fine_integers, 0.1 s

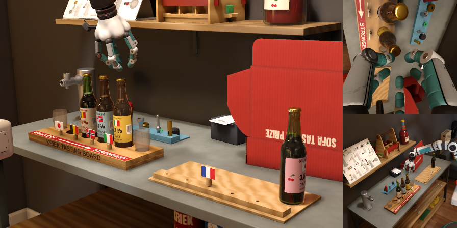R 694 8 295, 32 -5 -95, 53 -82 22, 42, tips 0 -29 146, 27 -9 147, 17 24 147, -17 23 147, -27 -9 147. Camera -522 -933 510, 82 52 -24, 53 -85 -2
69407,804,29507,28352,8798,4382,4190,0,-2862,14627,2694,-878,14670,1739,2372,14681,-1725,2309,14654,-2695,-863,14686

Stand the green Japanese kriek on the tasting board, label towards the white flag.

68305,-4693,29514,28328,8913,4503,4222,0,-2883,14634,2721,-878,14682,1763,2382,14670,-1756,2333,14668,-2730,-880,14699
